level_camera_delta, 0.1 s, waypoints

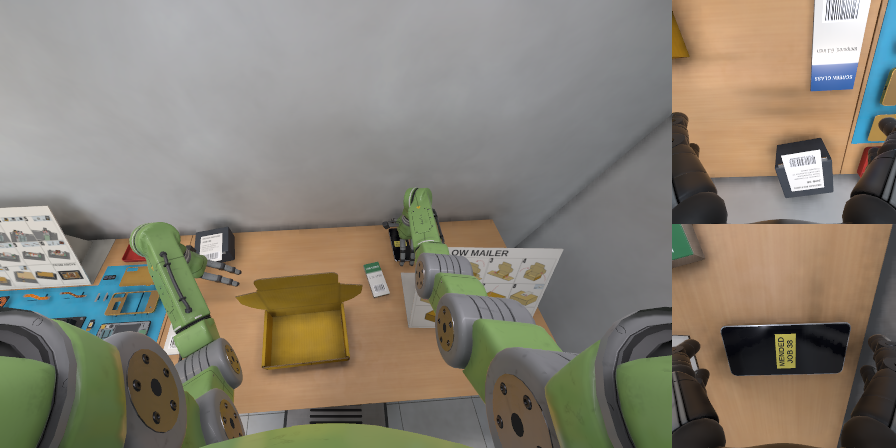R 253 843 498, 0 100 0, -5 0 100, 126, tips 19 -93 133, 18 94 134, -18 94 133, -18 -94 133. L -401 730 300, 0 100 4, -100 0 0, 126, tips 19 101 127, 18 -102 129, -18 -101 129, -18 103 129. Base. Head 0 55. Camera 863, 0 82 57, 100 0 0

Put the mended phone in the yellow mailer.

R500518501501499500500t500500500i500500500m500500500r500500500 L500500499500500500500t500500500i500500500m500499499r500499500 B501500500 E501500
